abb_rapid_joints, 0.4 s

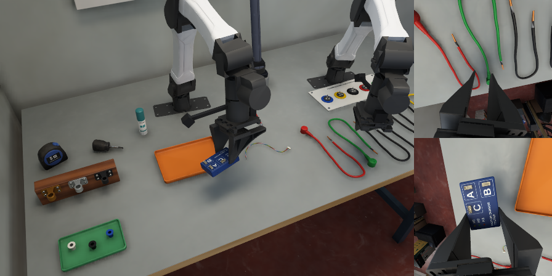R joints 14 11 95 60 96 -95, 449 -263 129, 28 -3 -96, -91 -32 -25, 54. L joints 21 29 75 72 90 -1, 410 170 84, 6 -2 -100, 37 93 1, 28. Camera 1023 -448 751, -71 17 -68, 26 97 -2
T_ROB_R: MoveAbsJ [14.3,10.5,94.6,59.9,95.8,-95.1], vmax, fine, tool0;
T_ROB_R: g_MoveTo 54.3;
T_ROB_L: MoveAbsJ [20.7,29.3,75.4,71.6,90.5,-1.2], vmax, fine, tool0;
T_ROB_L: g_MoveTo 28.2;

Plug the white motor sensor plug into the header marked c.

T_ROB_R: MoveAbsJ [12.2,-9.3,108.6,50.1,85.4,-97.9], vmax, fine, tool0;
T_ROB_R: g_MoveTo 44.3;
T_ROB_L: MoveAbsJ [33.6,31.6,76.3,64.9,90.5,-3.7], vmax, fine, tool0;
